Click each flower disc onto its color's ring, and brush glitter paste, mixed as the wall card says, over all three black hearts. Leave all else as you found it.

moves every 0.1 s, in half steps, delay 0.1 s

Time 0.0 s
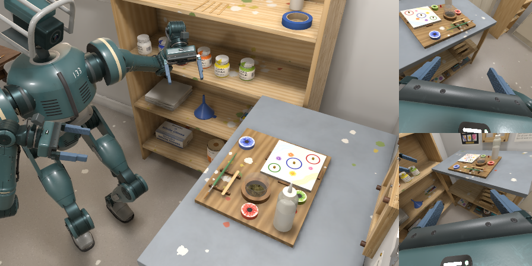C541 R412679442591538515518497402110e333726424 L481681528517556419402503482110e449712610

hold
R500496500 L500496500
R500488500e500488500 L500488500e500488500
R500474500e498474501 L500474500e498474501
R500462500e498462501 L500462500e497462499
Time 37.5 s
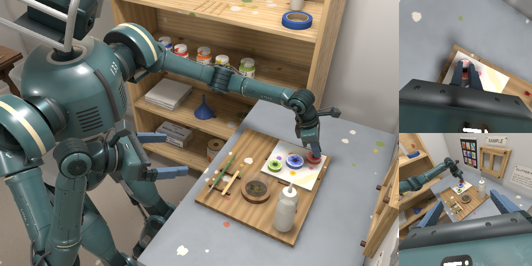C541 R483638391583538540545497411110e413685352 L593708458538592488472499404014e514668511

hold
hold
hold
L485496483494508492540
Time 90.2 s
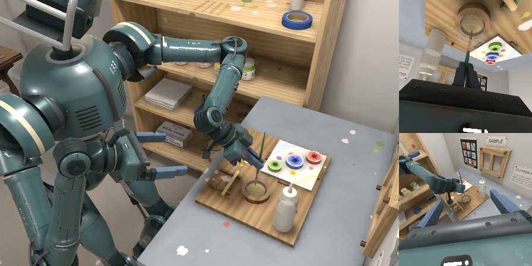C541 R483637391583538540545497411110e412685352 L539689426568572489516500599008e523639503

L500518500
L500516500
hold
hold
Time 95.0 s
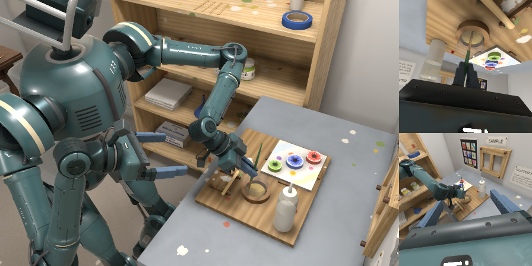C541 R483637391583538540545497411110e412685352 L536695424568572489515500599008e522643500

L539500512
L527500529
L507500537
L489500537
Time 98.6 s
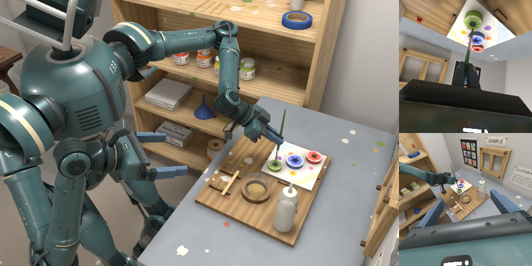C541 R483637391583538540545497411110e412685352 L557686450577563488516500599008e517637530

L496512495
L495516494
L494516496
L497510504
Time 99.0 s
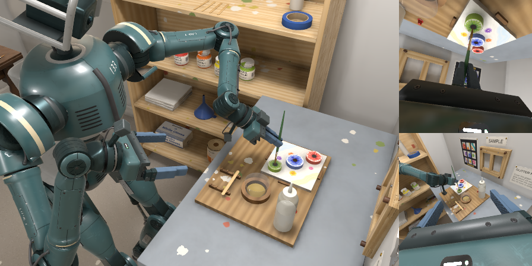C541 R483637391583538540545497411110e412685352 L557688449577563488516500599008e517638529

L500506509500500500500
L503506514
L503506516
L503506505
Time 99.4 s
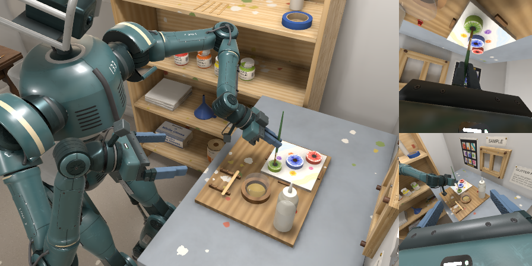C541 R483637391583538540545497411110e412685352 L556689450577562487516501599008e517638530

L502506495
L500506487
L502506486
L502506495
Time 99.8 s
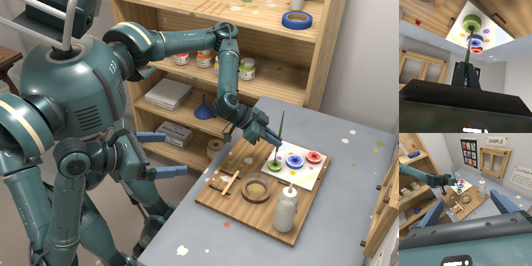C541 R483637391583538541545497411110e412685352 L557689450577562488516499599008e517638529

L503506505
L504506513
L505506515
L503506512
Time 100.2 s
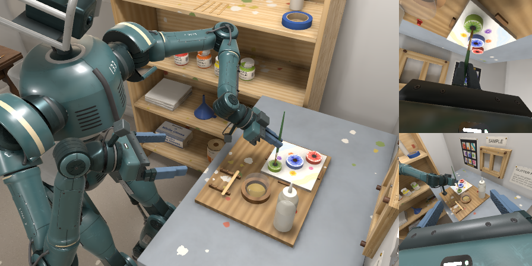C541 R483637391583538540545497411110e412685352 L557689450577562487516501599008e517638530

hold
hold
L506494504
L516484506
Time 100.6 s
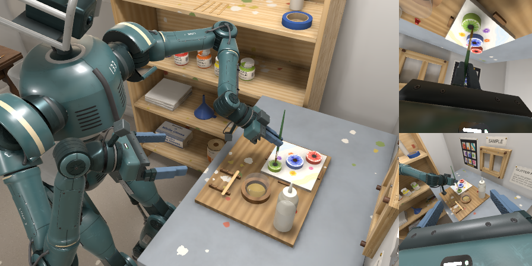C541 R483637391583538540545497411110e412685352 L557689451577562487516501599008e516638531

L546482507
L569494509
L571504508
L555508507
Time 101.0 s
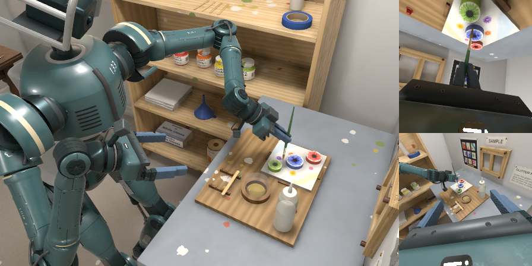C541 R483637391583538540545497411110e412685352 L566686452577563488516500599008e516637532

L528512502
L510514502
L503510505
L502506513
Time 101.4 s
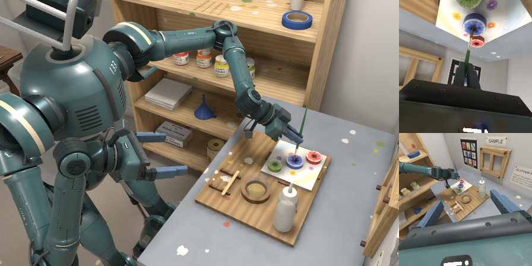C541 R483637391583538540545497411110e412685352 L573689453577563488516500599008e517638531

L503506514
L503506514
L503506505
L502506495
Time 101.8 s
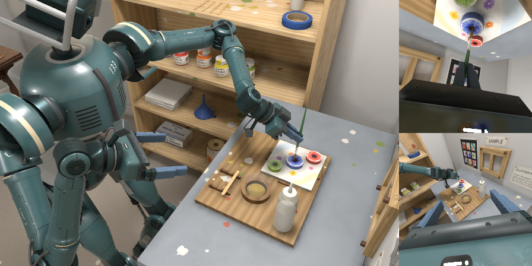C541 R483637391583538540545497411110e412685352 L574689455577562487516501599008e516638533

L500506487
L499506485
L500506496
L504506507
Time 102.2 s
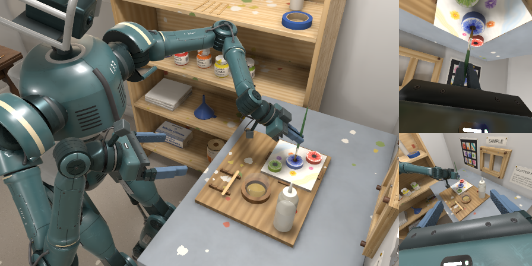C541 R483637391583538541545497411110e412685352 L574689453577562488516499599008e517638531

L504506513
L504506518
hold
hold
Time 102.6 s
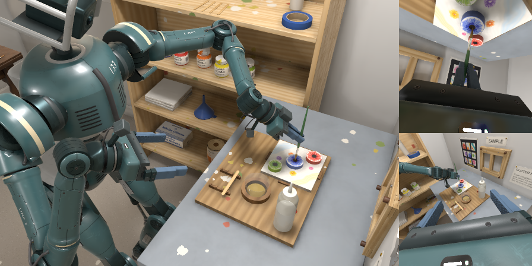C541 R483637391583538540545497411110e412685352 L575689455577562487516501599008e516638533

hold
L516494506
L537484508
L568484507
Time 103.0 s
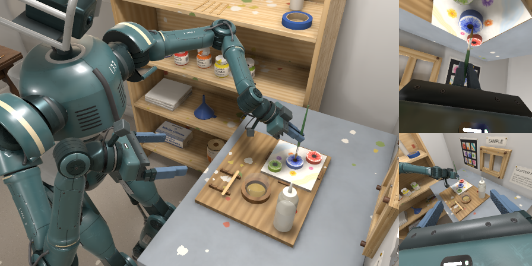C541 R483637391583538540545497411110e412685352 L576688456577563488516500599008e516638534

L584496508
L561510506
L524518504
L503514505
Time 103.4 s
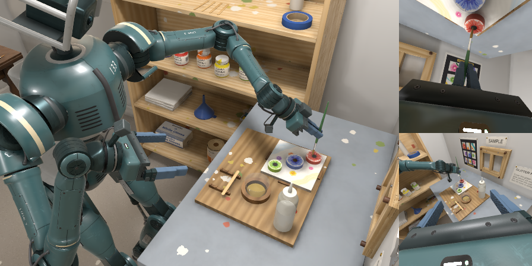C541 R483637391583538540545497411110e412685352 L590687457577563488516500599008e517637530

L501506511
L501504515
L503504514
L502504504
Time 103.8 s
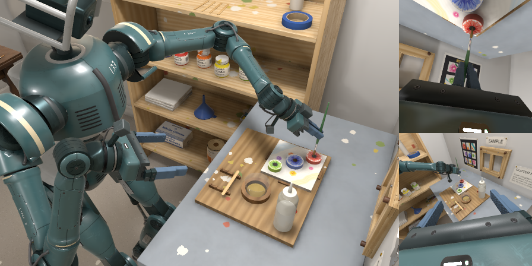C541 R483637391583538540545497411110e412685352 L590689459577562487516501599008e516638531

L501504493
L500504487
L501504484
L502504495
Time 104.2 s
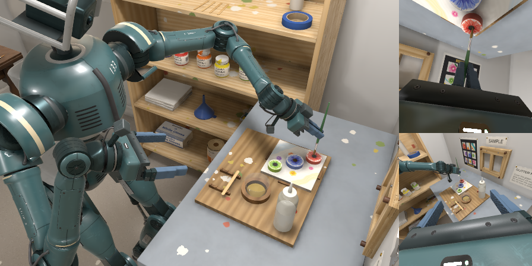C541 R483637391583538541545497411110e412685352 L591689458577562488516500599008e517638531

L503504505e498494505
L503504514e497494508
L503504516e497494508
L503504512e498498505
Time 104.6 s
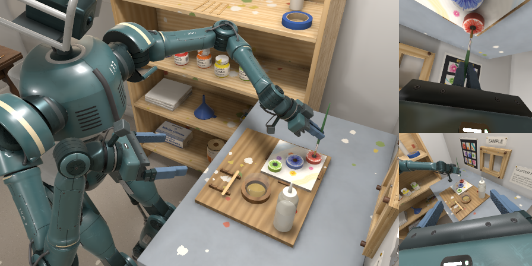C541 R483637391583538540545497411110e413685352 L591689458577562487516501599008e517637531

hold
hold
hold
L495484503502496504500
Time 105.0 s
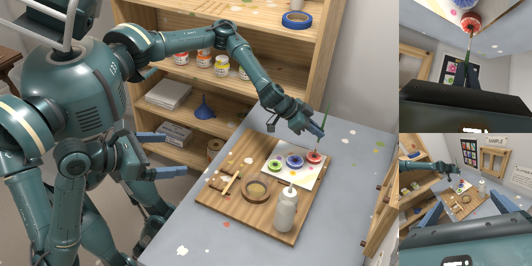C541 R483637391583538541545497411110e413685352 L592689459577562487516501599008e517637532

L482466500503492510500
L454470492502480526500
L422492487501468542500
L404506482499462552500
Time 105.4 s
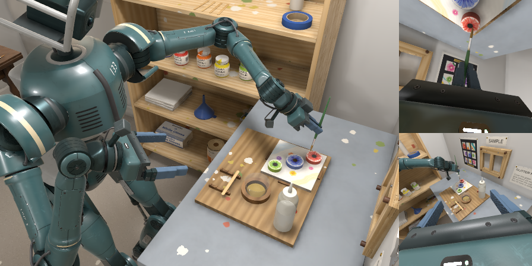C541 R483637391583538541545497411110e413685352 L587684460572569493509500600008e517634531

L399514480495460554500
L396518479492460553500
L396522479488458553500
L397526477483458553500
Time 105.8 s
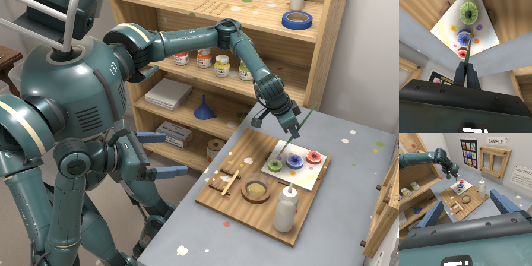C541 R483637391583538540545497411110e413685352 L567686456542590507481501598008e520632523

L398528474481460552500
L397530472477460549500
L398532470474460546500
L400536469469460546500e487524533
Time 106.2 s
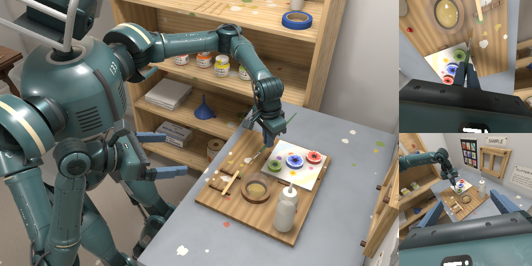C541 R483637391583538541545497411110e413685352 L546692451505600502453501588008e520636522

L402538468466460544500e481530543
L404538467464460540500e475536553
L407540465460460537500e470536557
L413542467460462533500
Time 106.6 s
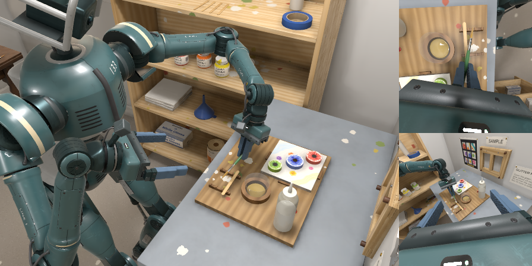C541 R483637391583538541545497411110e413685352 L525699445477594477430500571008e517642530

L423546471462466527500
L450554480475478517500
L478562491488490508500
L495552498496498502500
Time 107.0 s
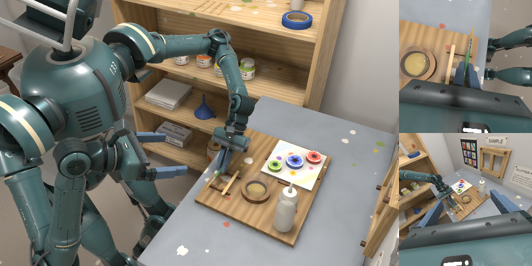C541 R483637391583538541545497411110e413685352 L509709439468580449415500553008e511649539

L500534500
L501516502
hold
hold
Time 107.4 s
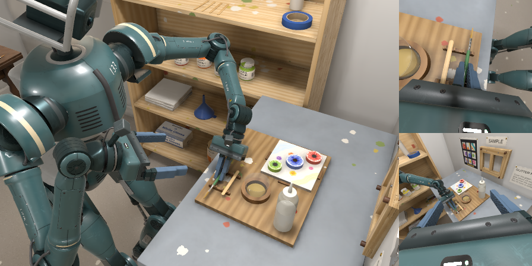C541 R483637391583538540545497411110e413685352 L509716439468578447414500552008e510652538

L500506500500500500540
hold
L500502500
hold
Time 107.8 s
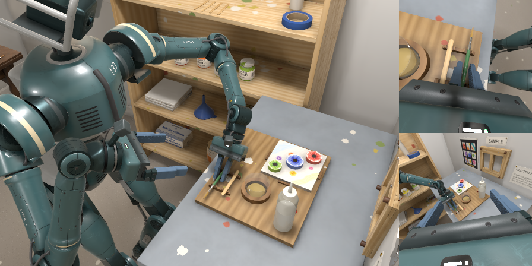C541 R483638391583538540545497411110e413685352 L509717439468578447414500552021e510653538

hold
hold
L500496500
L500478500
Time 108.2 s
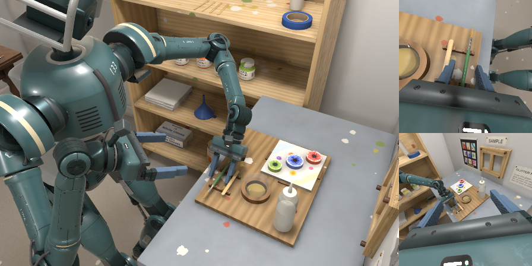C541 R483637391583538540545497411110e413685352 L509717439468578447414500552048e510653538

L501456502
L506436508504500498500
L510426515505500497500
L514422524509500496500
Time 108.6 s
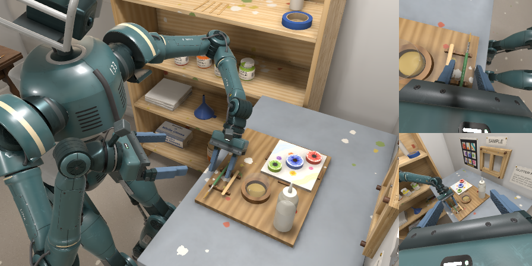C541 R483637391583538541545497411110e413685352 L509709440468579447414500552048e510649540

L518426531511498495500
L516440528509498496500
L512456521507500496500
L508474512
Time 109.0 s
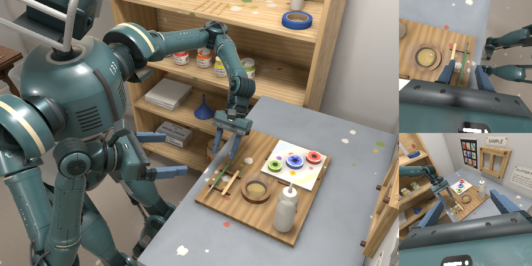C541 R483637391583538541545497411110e413685352 L512694445472583452414500551048e509643544

L504486507502500499500
L502494504
hold
hold
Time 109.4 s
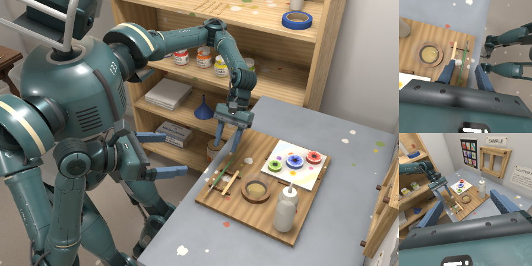C541 R483637391583538541545497411110e413685352 L513690447473585454414500551048e509641545

hold
hold
hold
hold
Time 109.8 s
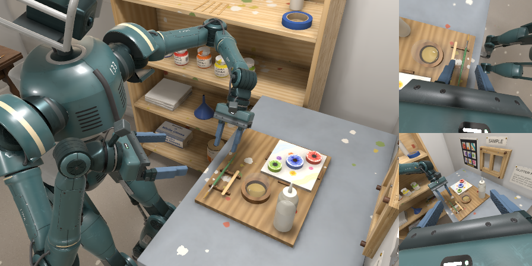C541 R483637391583538540545497411110e413685352 L513690447473585454414500551048e509641545

hold
hold
hold
hold
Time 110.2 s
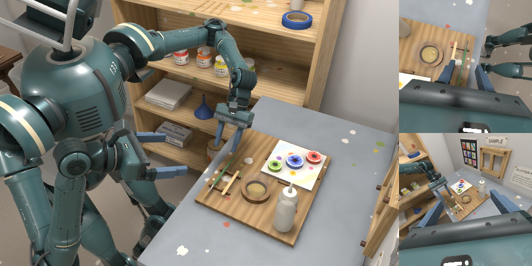C541 R483637391583538540545497411110e413685352 L513690447473585454414500551048e509641545

hold
hold
hold
hold
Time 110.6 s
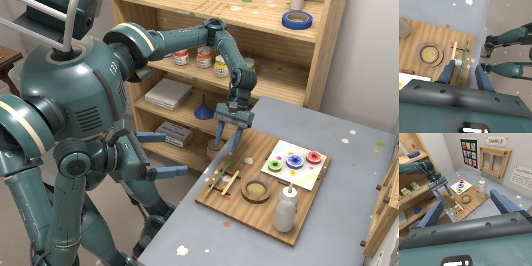C541 R483637391583538540545497411110e413685352 L513690447473585454414500551048e509641545

hold
hold
hold
hold
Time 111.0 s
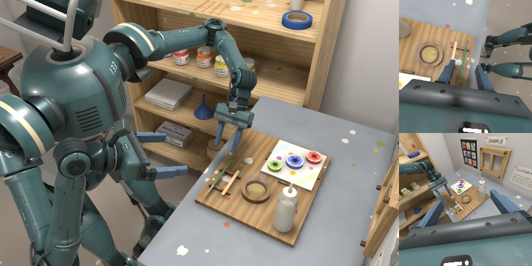C541 R483637391583538540545497411110e413685352 L513690447473585454414500551048e509641545

done
